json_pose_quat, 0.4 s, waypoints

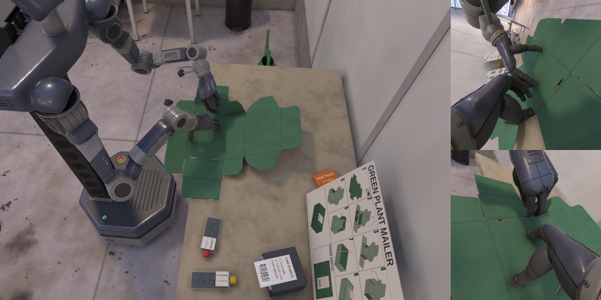R 449 7 15, 0 5 -100, 75 66 3, 96, tips 15 -12 122, 21 106 124, 4 109 125, -13 107 122, -28 104 102. L 497 114 51, 54 -17 -83, 5 98 -17, 20, tips 13 -28 124, 25 -63 125, 5 -63 125, -10 -41 58, -22 -40 52. Base. Camera 592 -809 1119, -3 55 -83, 100 8 1
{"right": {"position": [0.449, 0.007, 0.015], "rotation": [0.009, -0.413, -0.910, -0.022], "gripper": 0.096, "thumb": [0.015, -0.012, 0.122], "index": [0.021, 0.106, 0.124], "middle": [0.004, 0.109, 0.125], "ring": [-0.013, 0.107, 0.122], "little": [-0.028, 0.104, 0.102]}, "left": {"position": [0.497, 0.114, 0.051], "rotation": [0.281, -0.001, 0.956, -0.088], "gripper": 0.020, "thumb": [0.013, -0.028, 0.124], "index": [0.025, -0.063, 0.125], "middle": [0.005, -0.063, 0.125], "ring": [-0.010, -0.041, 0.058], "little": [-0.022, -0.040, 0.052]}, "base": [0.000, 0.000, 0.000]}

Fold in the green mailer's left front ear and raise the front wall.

{"right": {"position": [0.450, 0.005, 0.001], "rotation": [0.020, -0.416, -0.909, -0.009], "gripper": 0.089, "thumb": [0.014, -0.007, 0.123], "middle": [0.002, 0.106, 0.127]}, "left": {"position": [0.506, 0.114, 0.056], "rotation": [0.218, -0.006, 0.972, -0.087], "gripper": 0.037, "thumb": [0.014, -0.021, 0.125], "index": [0.024, -0.072, 0.126], "middle": [0.006, -0.073, 0.126], "ring": [-0.010, -0.040, 0.064], "little": [-0.021, -0.039, 0.057]}}
